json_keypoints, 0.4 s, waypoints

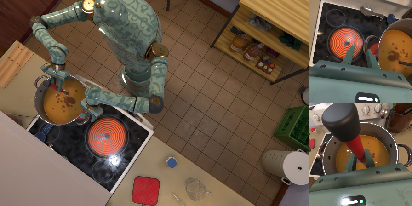R 540 -111 311, 78 21 -59, 25 -97 0, 25. L 559 140 300, 57 -3 -82, -4 -100 1, 36. Base. Camera 422 476 1338, -13 -9 -99, -59 81 1
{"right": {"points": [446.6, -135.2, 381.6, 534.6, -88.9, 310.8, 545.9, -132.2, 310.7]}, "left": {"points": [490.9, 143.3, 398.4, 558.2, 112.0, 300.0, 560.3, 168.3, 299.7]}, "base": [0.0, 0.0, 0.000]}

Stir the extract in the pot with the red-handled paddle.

{"right": {"points": [472.1, -60.0, 382.7, 563.0, -25.6, 311.5, 568.0, -45.0, 311.5]}, "left": {"points": [491.5, 144.6, 398.1, 558.7, 113.0, 299.7, 561.0, 169.3, 299.3]}, "base": [0.0, 0.1, 0.000]}
